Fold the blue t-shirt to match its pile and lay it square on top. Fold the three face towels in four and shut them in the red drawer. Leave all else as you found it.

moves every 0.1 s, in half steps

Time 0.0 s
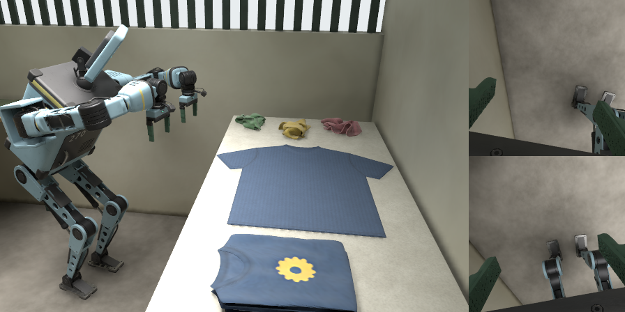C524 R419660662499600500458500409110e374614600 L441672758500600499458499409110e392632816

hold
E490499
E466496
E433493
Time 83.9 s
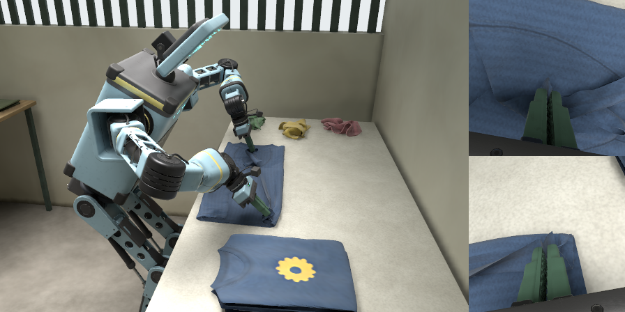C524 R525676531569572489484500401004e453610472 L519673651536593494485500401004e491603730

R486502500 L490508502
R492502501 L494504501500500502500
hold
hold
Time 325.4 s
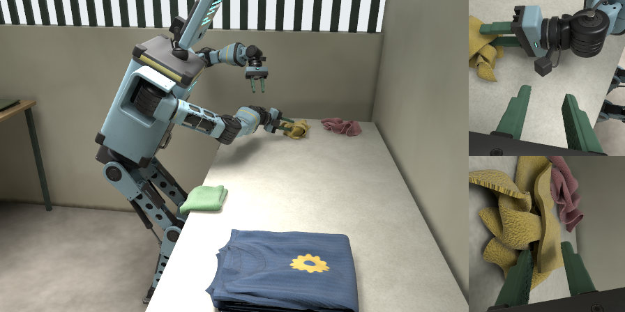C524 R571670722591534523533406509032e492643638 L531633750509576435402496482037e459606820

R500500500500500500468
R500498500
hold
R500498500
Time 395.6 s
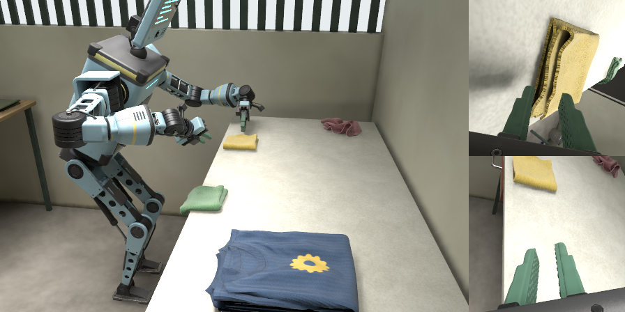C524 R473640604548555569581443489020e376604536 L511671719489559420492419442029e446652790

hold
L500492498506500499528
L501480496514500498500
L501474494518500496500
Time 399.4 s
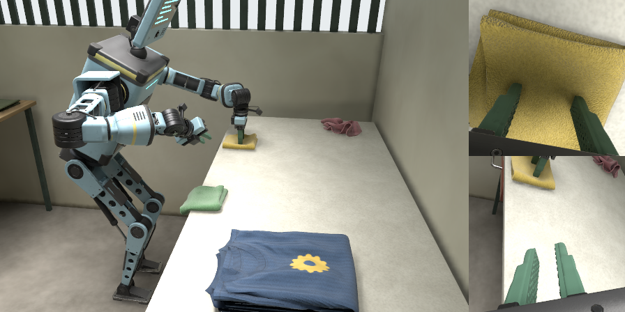C524 R473640604548555569581443489020e376604536 L508678695500600500487500401057e470635760

L491502523
L489502526
L487502528
L486502532
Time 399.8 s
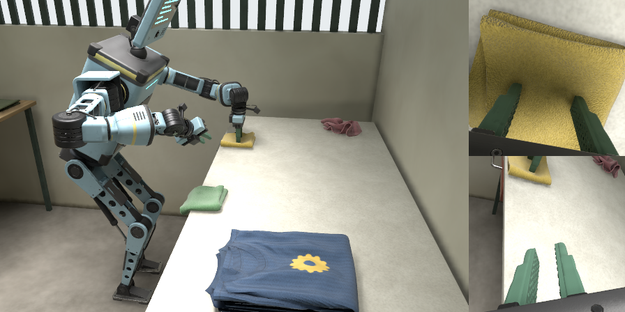C524 R473640604548555569581443489020e376604536 L506678700500600500487500401057e469636765

L484502534
L485502538
L485502538
L483502539
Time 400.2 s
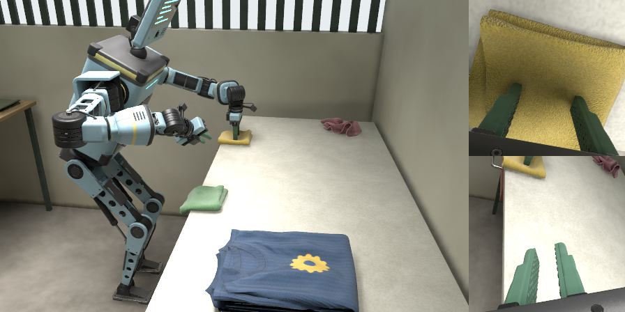C524 R473640604548555569581443489020e376604536 L503678707500600500487500401057e466636773

L483502539
L483502539
L485502536
L486502534
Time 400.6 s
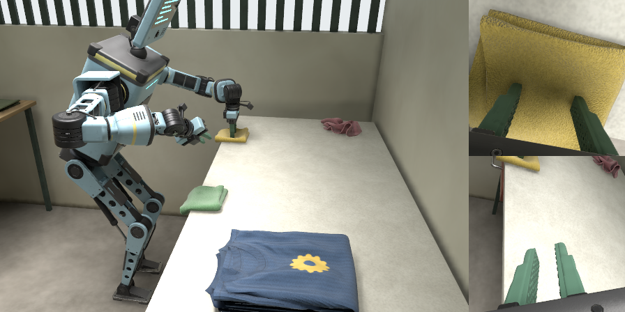C524 R473640604548555569581443489020e376604536 L499678715500600500487500401057e462637781

L488502532
L489502528e487492528
L489502524
L491502521
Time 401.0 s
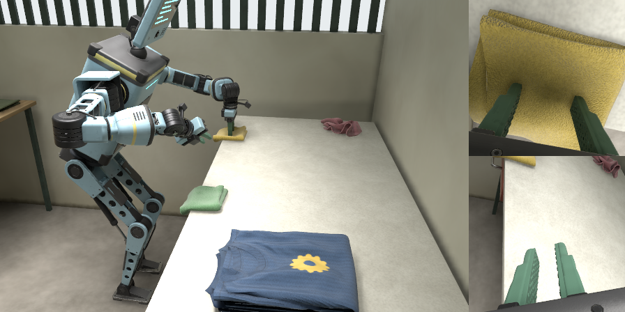C524 R473640604548555569581443489020e376604536 L497678721500600500487500401057e459635787

L492502519
L494502515
L497502508
hold
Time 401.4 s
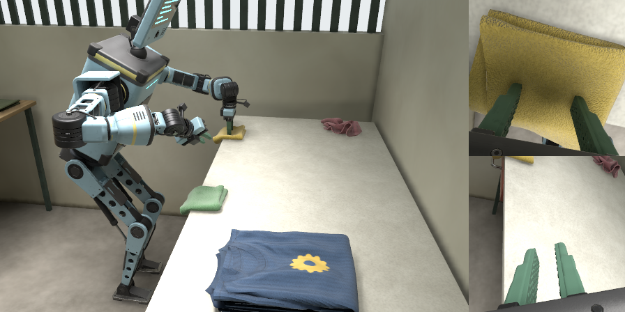C524 R473640604548555569581443489020e376604536 L495678724500600500487500401057e458635790

hold
hold
L500486502
L500470502
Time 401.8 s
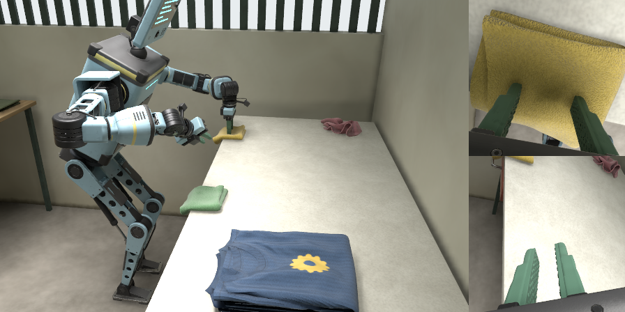C524 R473640604548555569581443489020e376604536 L495677724500600500487500401057e458635790

L502456500498500498500
L504446499497500494500e509464509
L517434506498500484500e508448517
L530426512497500476500e501452522
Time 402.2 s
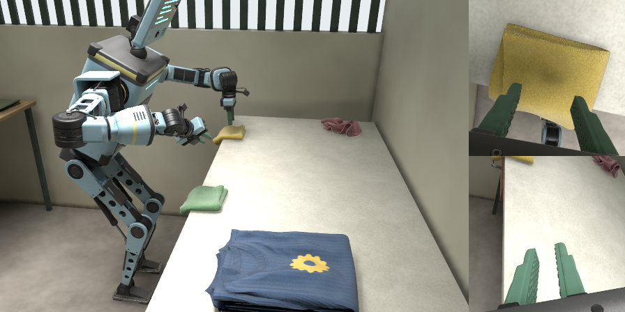C524 R473640604548555569581443489020e376604536 L497665725506600499487500401057e459627792

L539428517496500470500
L543432517496500466500
L540440513496500466500
L538448509496500468500
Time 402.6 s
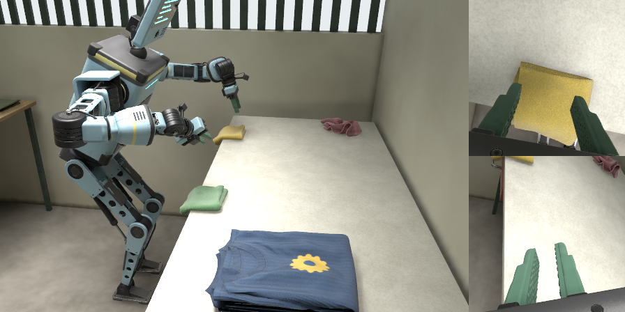C524 R473640604548555569581443489020e376604536 L506649729532595496487500401057e458621796

L531460508496500472500
L527468507497500476500
L523476503497500480500
L519484504498500484500
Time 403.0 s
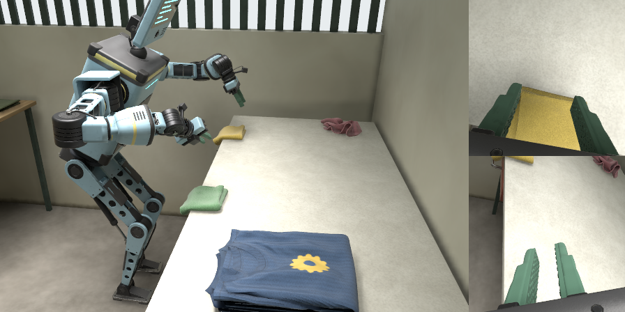C524 R473640604548555569581443489020e376604536 L512643730548588494487500401057e456620799

L510492501
hold
hold
hold
B504500500
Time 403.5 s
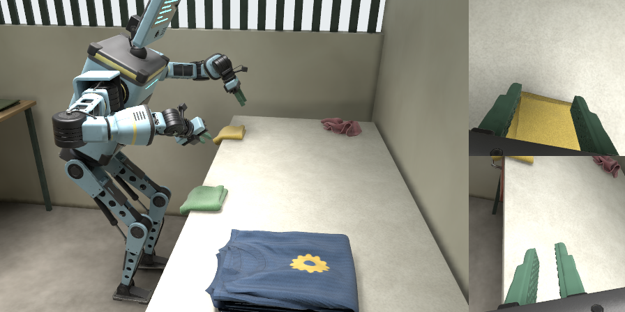C524 R473640604548555569581443489020e376604536 L513642730549587494487500401057e456619799

B513501500
B527502500
B540503500
B551504500
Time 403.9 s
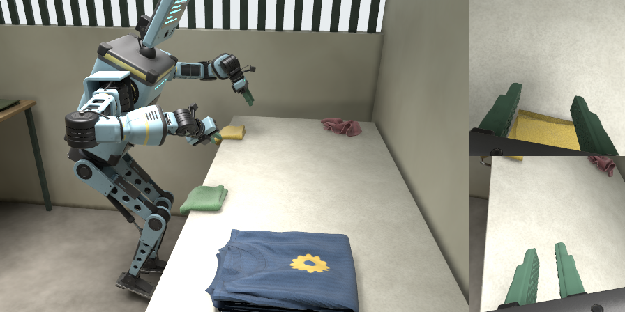C524 R483640604548555568581442489020e386604536 L522642729550587494487500401057e466619799

B557504500
B560504500
B560504500
B556504500
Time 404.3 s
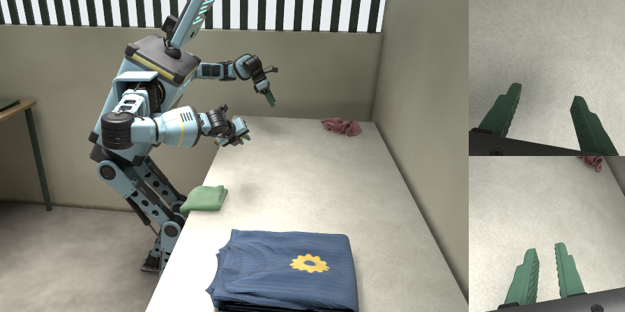C524 R509640602548555569581443489020e412604534 L549642728549587494487500401057e492619797

B549504500
B538503500
B526502499
B512500499
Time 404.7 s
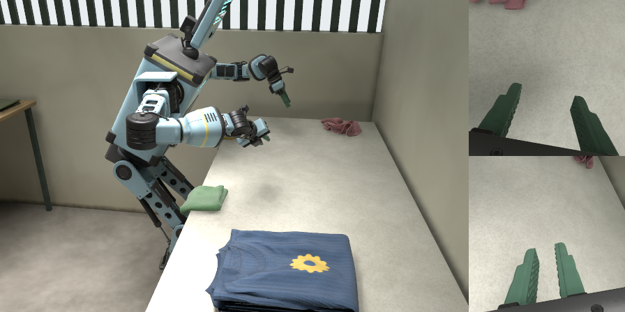C524 R528640601548555569581443489020e429604533 L568643726549587494487500401057e509619796

hold
hold
hold
hold
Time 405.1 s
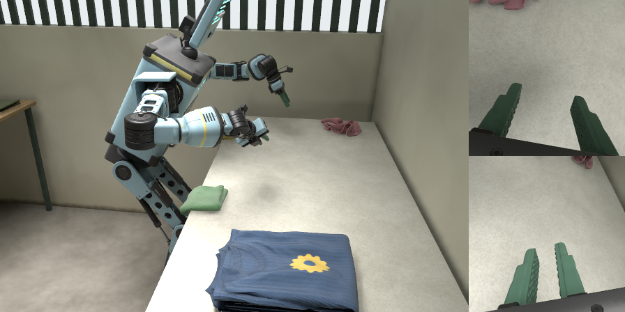C524 R527640601548555568581442489020e429604533 L566642726549587494487500401057e510619796

hold
hold
hold
B503500500
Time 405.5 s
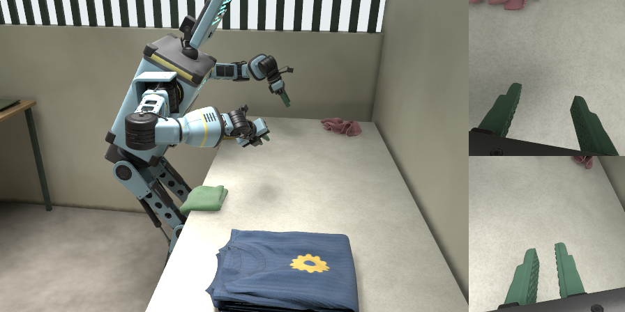C524 R527640601548555568581443489020e430604533 L567642726549587494487500401057e510619796

B513500500
B527500500
B535500500
B531500500
